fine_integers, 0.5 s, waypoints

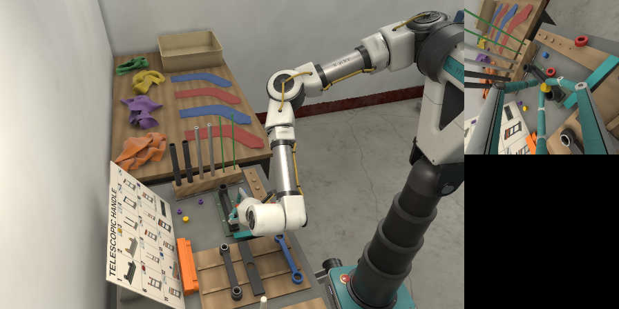R 531 -113 112, 14 -73 -67, -14 65 -75, 18, tips 0 -15 199, 14 8 200, -14 8 200. Base. Camera 610 594 951, -6 -76 -65, -100 10 -2
53079,-11331,11211,-2834,27894,-12509,1828,0,-1470,19913,1415,756,19969,-1394,760,19990,0,0,0

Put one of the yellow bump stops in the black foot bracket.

55273,-10928,10300,-5558,25085,-14309,332,0,-1418,19901,-488,558,19366,605,460,19291,-6,2,0
